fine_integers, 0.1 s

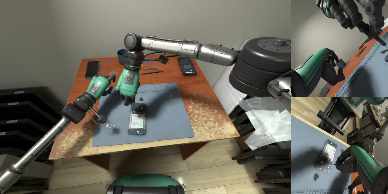R 447 58 845, 12 10 -99, -98 20 -10, 0, tips 12 38 124, 21 48 122, 4 55 123, -9 33 67, -19 34 62. L 555 158 825, 73 -26 -63, -52 38 -76, 10, tips 17 -29 107, 18 -65 108, 6 -43 74, -10 -40 66, -21 -40 60. Base. Head 0 44. Camera 148 0 1259, 60 0 -80, 0 -100 0
44709,5756,84539,-18968,23030,-18,0,1215,3837,12441,2060,4793,12241,410,5465,12308,-878,3257,6724,-1930,3408,6237,55467,15833,82524,-12072,21020,-8739,1043,1730,-2887,10655,1775,-6536,10808,590,-4325,7390,-966,-3991,6582,-2093,-3952,5954,0,0,0,25,7664

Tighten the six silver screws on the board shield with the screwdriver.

43659,5745,84531,-19506,22542,-18,45,1097,4606,12174,2026,4665,12203,466,4898,12027,-901,3256,6685,-1834,3420,6263,55007,15804,82419,-12076,21023,-8734,1032,1735,-2837,10682,1783,-6472,10797,584,-4333,7409,-972,-4027,6509,-2071,-3952,5967,0,5,3,38,7662
